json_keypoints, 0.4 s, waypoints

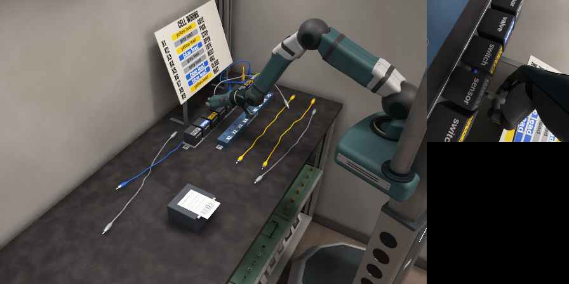R 748 177 86, 82 -36 -45, 40 92 0, 2, tips 18 34 106, 19 56 108, 7 45 63. Base. Camera -352 1096 1027, 59 -50 -63, -64 -77 0
{"arm": {"points": [649.5, 220.1, 140.3, 743.3, 167.5, 85.9, 752.0, 187.4, 86.0], "thumb": [18.4, 33.8, 106.1], "index": [18.6, 55.8, 107.8], "middle": [6.8, 45.3, 62.8]}, "base": [0.0, 0.0, 0.000]}

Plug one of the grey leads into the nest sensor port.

{"arm": {"points": [647.0, 219.1, 136.4, 741.0, 167.1, 81.9, 749.0, 185.4, 81.8], "thumb": [19.9, 47.6, 98.2], "index": [22.7, 38.0, 96.0], "middle": [6.8, 45.3, 62.9]}, "base": [-0.1, 0.0, 0.000]}
